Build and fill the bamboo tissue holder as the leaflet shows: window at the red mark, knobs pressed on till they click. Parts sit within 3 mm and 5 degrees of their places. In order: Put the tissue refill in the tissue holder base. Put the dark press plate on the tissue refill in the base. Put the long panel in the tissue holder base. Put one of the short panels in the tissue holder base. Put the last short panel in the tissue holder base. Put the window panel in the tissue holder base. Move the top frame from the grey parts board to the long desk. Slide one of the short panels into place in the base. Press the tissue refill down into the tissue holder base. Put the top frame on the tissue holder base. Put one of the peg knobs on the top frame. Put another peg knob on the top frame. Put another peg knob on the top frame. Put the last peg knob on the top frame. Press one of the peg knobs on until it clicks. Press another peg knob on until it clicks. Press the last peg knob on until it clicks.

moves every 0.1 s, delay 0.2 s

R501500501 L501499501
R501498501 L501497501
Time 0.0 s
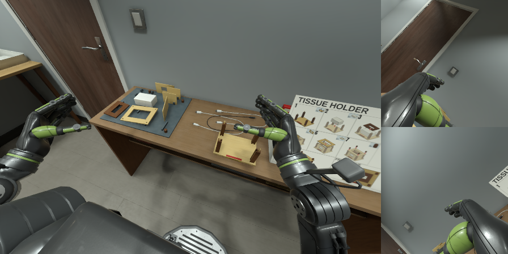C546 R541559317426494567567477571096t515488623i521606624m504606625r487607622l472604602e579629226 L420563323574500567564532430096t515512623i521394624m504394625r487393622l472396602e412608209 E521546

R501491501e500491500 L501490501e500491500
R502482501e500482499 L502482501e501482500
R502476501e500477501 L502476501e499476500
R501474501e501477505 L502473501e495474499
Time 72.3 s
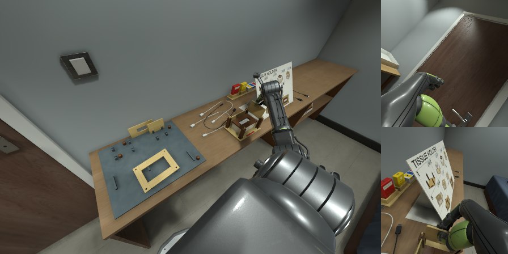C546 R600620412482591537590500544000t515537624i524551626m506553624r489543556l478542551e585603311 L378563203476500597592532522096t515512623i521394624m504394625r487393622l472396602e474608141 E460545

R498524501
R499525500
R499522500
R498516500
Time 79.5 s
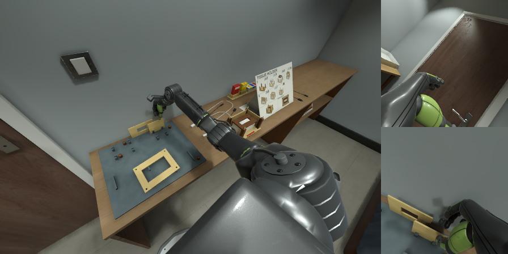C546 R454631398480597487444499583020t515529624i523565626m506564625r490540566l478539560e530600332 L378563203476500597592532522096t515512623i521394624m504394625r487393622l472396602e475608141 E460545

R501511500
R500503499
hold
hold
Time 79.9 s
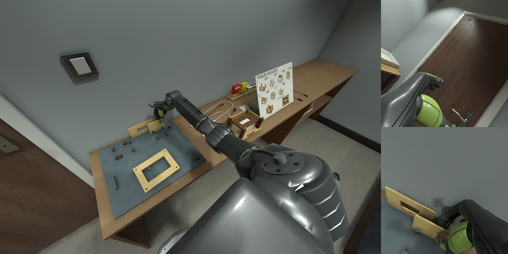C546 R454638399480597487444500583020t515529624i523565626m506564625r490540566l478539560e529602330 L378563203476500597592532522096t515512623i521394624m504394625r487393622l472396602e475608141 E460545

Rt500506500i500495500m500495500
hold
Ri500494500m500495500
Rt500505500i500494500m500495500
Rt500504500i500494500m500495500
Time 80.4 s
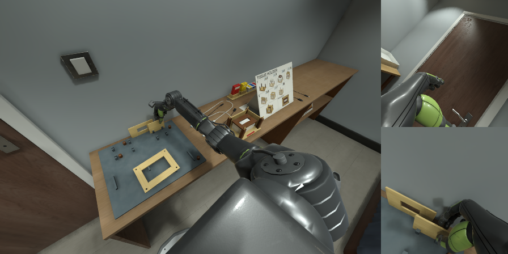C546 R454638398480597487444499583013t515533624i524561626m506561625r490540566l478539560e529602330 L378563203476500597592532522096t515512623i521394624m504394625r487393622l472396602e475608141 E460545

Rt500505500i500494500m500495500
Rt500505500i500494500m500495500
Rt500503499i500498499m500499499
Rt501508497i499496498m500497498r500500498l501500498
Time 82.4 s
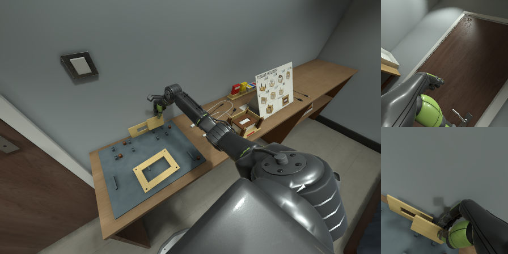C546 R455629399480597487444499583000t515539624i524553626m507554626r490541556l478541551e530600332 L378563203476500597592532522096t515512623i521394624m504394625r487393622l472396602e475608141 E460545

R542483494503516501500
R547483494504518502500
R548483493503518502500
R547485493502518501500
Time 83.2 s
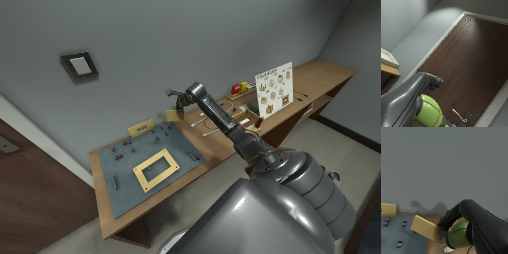C546 R489616394473596507488490599000t515539624i524553626m507554626r490543556l478541551e556607325 L378563203476500597592532522096t515512623i521394624m504394625r487393622l472396602e475608141 E460545

R547492494501519500500e527498488
R547493495500519500500
R547493495500519500500
R547495494500519500500
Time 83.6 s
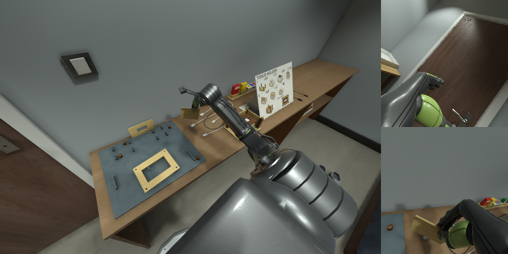C546 R509612392476596517516487598000t515539624i524553626m507554626r490543556l478541551e568608319 L378563203476500597592532522096t515512623i521394624m504394625r487393622l472396602e475608141 E460545

R547495494499519499500
R547496495498519499500
R547496495498519500500
R546497495498519500500
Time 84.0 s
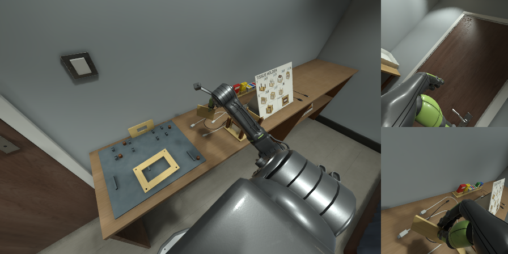C546 R529610389481595523542487590000t515539624i524553626m507554626r490543556l478541551e577608313 L378563203476500597592532522096t515512623i521394624m504394625r487393622l472396602e475608142 E460545

R546499495497519500500
R546500495496520500500
R546500495495519499500
R545500496494519499500
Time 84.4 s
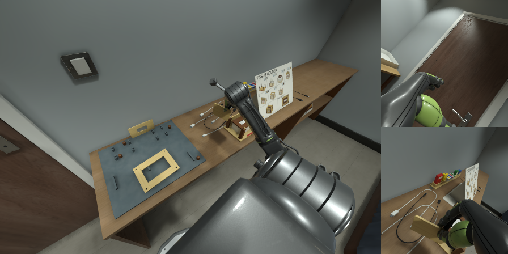C546 R550609387486596525566490575000t515539624i524553626m507554626r490543556l478541551e581608309 L378563203476500597592532522096t515512623i521394624m504394625r487393622l472396602e475608142 E460545

R542501496495518500500e508495498
R528506497497512500500
R513510499499506499500
R504507500
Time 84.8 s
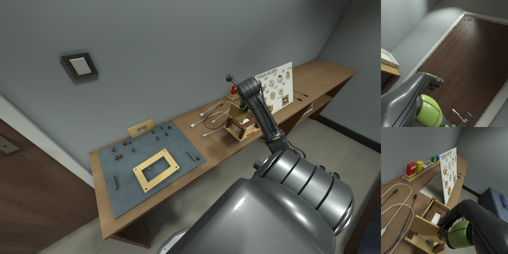C546 R569609384492597521583495555000t515539624i524553626m507554626r490543556l478541551e584607307 L378563203476500597592532522096t515512623i521394624m504394625r487393622l472396602e475608141 E460545

hold
hold
hold
hold
R498500501
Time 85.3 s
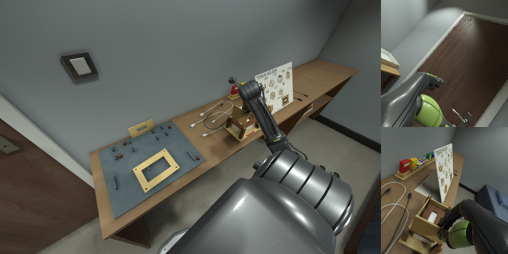C546 R571612384493598521585495553000t515539624i524553626m507554626r490543556l478541551e585608305 L378563203476500597592532522096t515512623i521394624m504394625r487393622l472396602e475608141 E460545

R497500501
R497499501
hold
hold
hold
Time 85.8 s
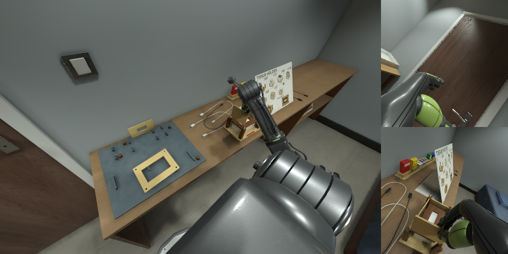C546 R570612385493598521585495553000t515539624i524553626m507554626r490543556l478541551e584608305 L378563203476500597592532522096t515512623i521394624m504394625r487393622l472396602e475608141 E460545

R497500502497500498500
R495500504494501497500
R496502503
R498505501
R499507499500500499500
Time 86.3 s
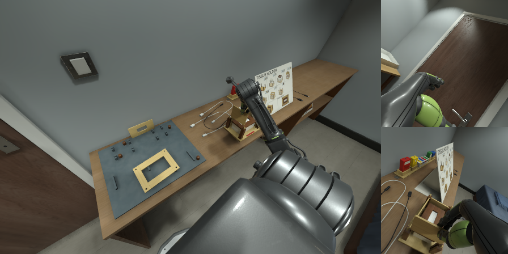C546 R570612385495599516585495553000t515539624i524553626m507554626r490543556l478541551e584606308 L378563203476499597592532523096t515512623i521394624m504394625r487393622l472396602e474608142 E460545

R499505499
R499502500
hold
hold
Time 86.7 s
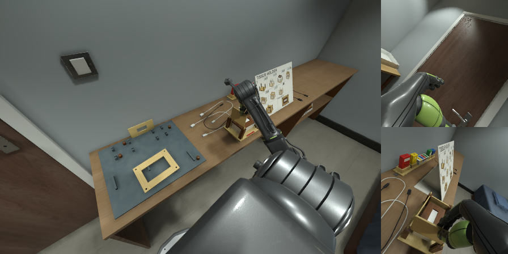C546 R570615385496599515585495553000t515539624i524553626m507554626r490543556l478541551e584607308 L378563203476500597592532522096t515512623i521394624m504394625r487393622l472396602e475608141 E460545

hold
R499500500
R500501500500499500500
R500502500
R499503500
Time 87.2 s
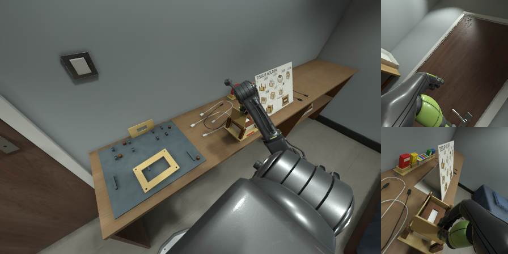C546 R570615385496599515585495553000t515539624i524553626m507554626r490543556l478541551e584607307 L378563203476500597592532522096t515512623i521394624m504394625r487393622l472396602e475608141 E460545

R498503501
R498503502
R498502502
R498501501
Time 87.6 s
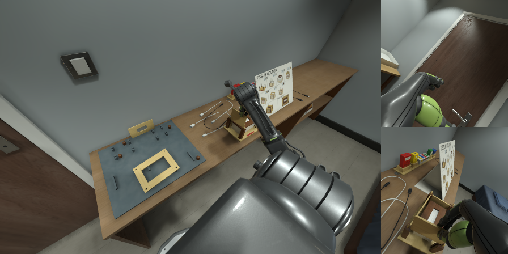C546 R570617385496599515584495553000t515539624i524553626m507554626r490543556l478541551e584608307 L378563203476500597592532523096t515512623i521394624m504394625r487393622l472396602e475608141 E460545

R499502500
R499503500
R499504500
R499504500
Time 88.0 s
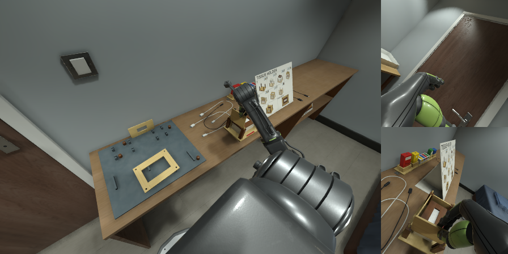C546 R570618386496599515584495553000t515539624i524553626m507554626r490543556l478541551e584608306 L378563203476500597592532522096t515512623i521394624m504394625r487393622l472396602e475608141 E460545

hold
hold
hold
R499503499502501501500
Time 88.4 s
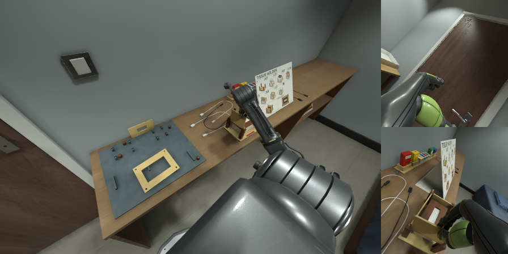C546 R570619386496599515585495553000t515539624i524553626m507554626r490543556l478541551e583609306 L378563203476500597592532522096t515512623i521394624m504394625r487393622l472396602e475608141 E460545

R500508497503501502500
R500515497503500502500
R500520498503500501500e501509484
R500525499e501508485
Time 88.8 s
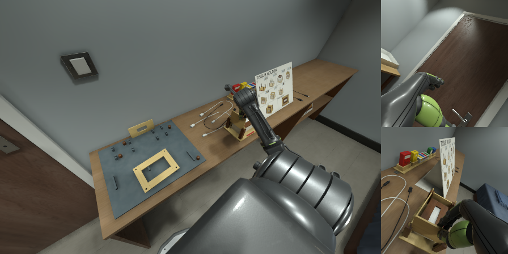C546 R570622385494598518585495552000t515539624i524553626m507554626r490543556l478541551e583610303 L378563203476500597592532522096t515512623i521394624m504394625r487393622l472396602e475608141 E460545

R499526500e499508488
R498522500e498507491
R499517500
R499510500t503514495i498490496
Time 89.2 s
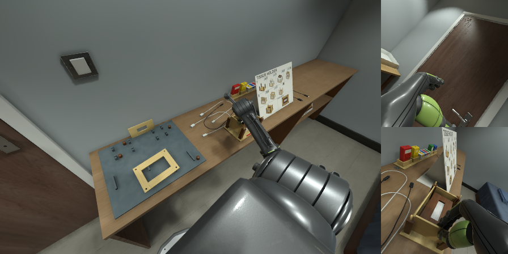C546 R570632385494598520585495552000t515539624i524553626m507554626r490543556l478541551e583614298 L378563203476499597592532523096t515512623i521394624m504394625r487393622l472396602e475608141 E460545

R499506500
hold
hold
hold
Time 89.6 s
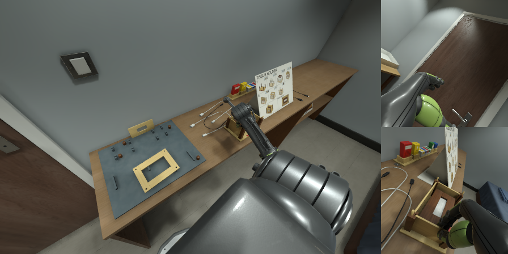C546 R570637384494598520585495552000t516539625i525553626m507554626r490543556l478541551e582615296 L378563203476500597592532522096t515512623i521394624m504394625r487393622l472396602e474608141 E460545

Rt501507498i498495498m500496498
Rt501500500i499500500m500499500
Rt500498500i500502500m500502500
Rt500496500i500504500m500504500
Rt500492499i501509499m500509499r500499502l500499501
Ri500509499r500497503l501497503
Rt500496500i499506500m499505500r500498506l501498505
Ri499501500r500499504
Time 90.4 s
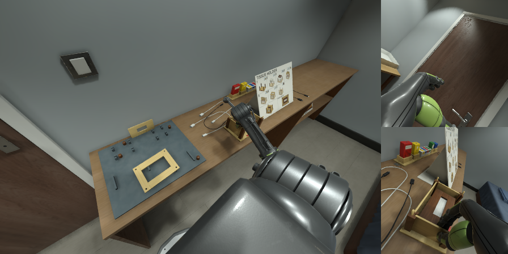C546 R570637385494598520585495552008t516535625i525557626m507558625r490543556l478541551e582615296 L378563203476500597592532523096t515512623i521394624m504394625r487393622l472396602e474608141 E460545

R499493501t500501500
R499481501m500499500r500501504l500500502
R499478501
R498488500r500500502l500500502
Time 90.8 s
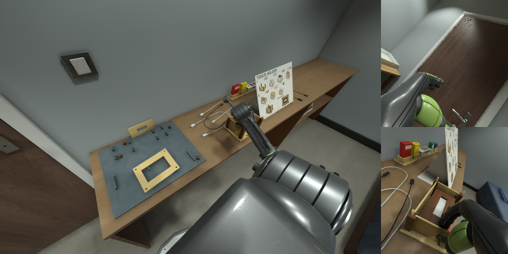C546 R570636385494598520585495552017t516531624i524563625m506563625r490541561l479539556e582615296 L378563203476500597592532522096t515512623i521394624m504394625r487393622l472396602e474608141 E460545

Rr500499502l500500502
R499499500
hold
R496496501500499500500t499490500i500510500m500510500
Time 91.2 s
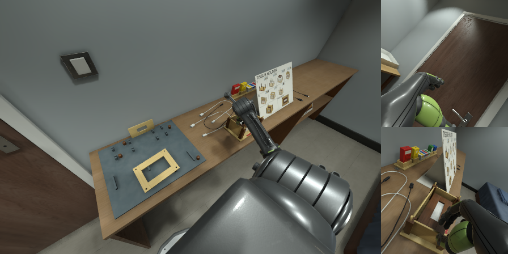C546 R570630385494598520585495552016t516531624i524562625m506562625r490540565l478539559e583614298 L378563203476500597592532522096t515512623i521394624m504394625r487393622l472396602e475608141 E460545

R491489501501498499500
R477488500502494498500
R459493500504488496500t500497500e497498506
R448498500505485494500
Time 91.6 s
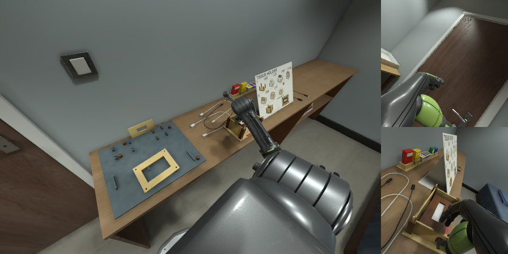C546 R568627385494598521584493554033t515523624i524571625m506571625r490540566l478539559e583614299 L378563203476499597592532523096t515512623i521394624m504394625r487393622l472396602e474608141 E460545

R445500500505484493500
R445500500505483494500
R446500500505483494500
R445500500504484494500e485501514
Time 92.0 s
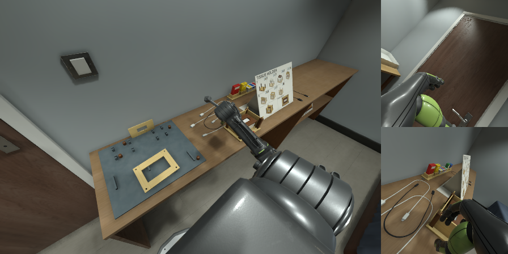C546 R546627385498596527569482570036t515521624i524572625m506572625r490540566l478539559e580614302 L378563203476500597592532522096t515512623i521394624m504394625r487393622l472396602e475608141 E460545

R445500500503484494500
R446499500503483494500
R446500500502483494500
R446500500502484494500
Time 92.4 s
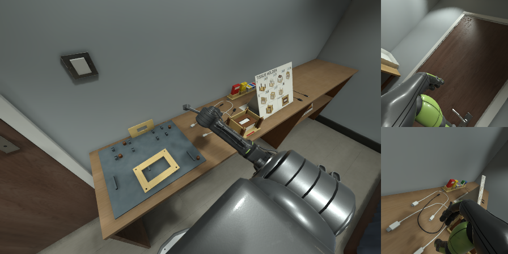C546 R523627385500595532548472583036t515521624i524572625m506572625r490540566l478539559e573614308 L378563203476500597592532523096t515512623i521394624m504394625r487393622l472396602e475608141 E460545

R446500500502484494500
R446500500502484494500
R446500500501484494500e472498513
R447500500501484494500
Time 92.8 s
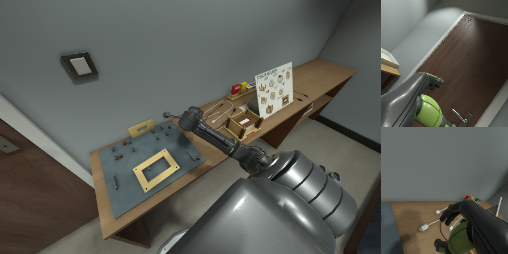C546 R500627385501594535524466591036t515521624i524572625m506572625r490540566l478539559e561616314 L378563203476500597592532523096t515512623i521394624m504394625r487393622l472396602e475608141 E460545

R448499501502484494500
R449500500502484495500
R449499500502484495500
R450499500502484495500
